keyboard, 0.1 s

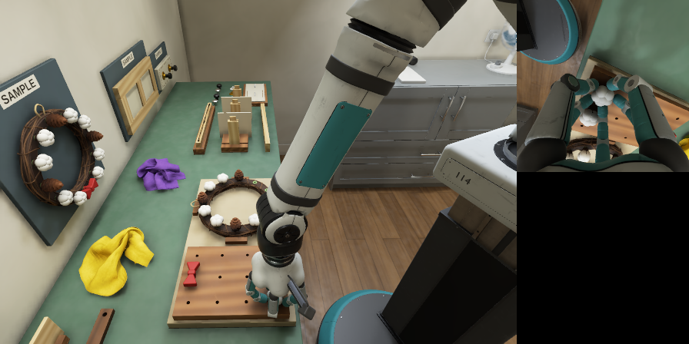R 32 577 297, 0 100 0, -88 0 47, 34, tips 0 -24 147, 23 -8 147, 15 20 147, -15 21 147, -23 -7 147. Base. Camera 649, -1 62 78, 100 1 0

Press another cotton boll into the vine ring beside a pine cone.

> r10 x18 thumb 0 3 -2 index -4 1 -3 middle -3 -4 -3 ring 3 -4 -2 little 4 1 -2
